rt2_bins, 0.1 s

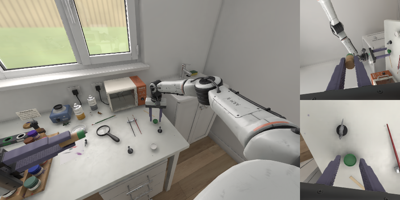R 588 -408 31, 0 -1 -100, 64 77 -1, 52. L 430 26 317, 1 -100 0, 8 0 -100, 22. Base. Head -35 34. Camera 143 -51 579, 68 -47 -56, -57 -82 0

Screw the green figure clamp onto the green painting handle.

0 128 128 127 128 128 128 152 128 128 128 128 128 128 255 128 128 128 128 128
